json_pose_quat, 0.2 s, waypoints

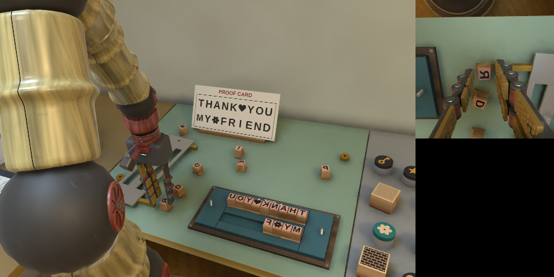R 386 51 54, 0 -1 -100, 30 95 -1, 33. Base. Camera -248 -199 675, 81 14 -57, 10 -99 -11
{"arm": {"position": [0.386, 0.051, 0.054], "rotation": [0.000, -0.152, -0.988, 0.003], "gripper": 0.033}, "base": [0.000, 0.000, 0.000]}

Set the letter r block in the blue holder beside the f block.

{"arm": {"position": [0.386, 0.051, 0.042]}}
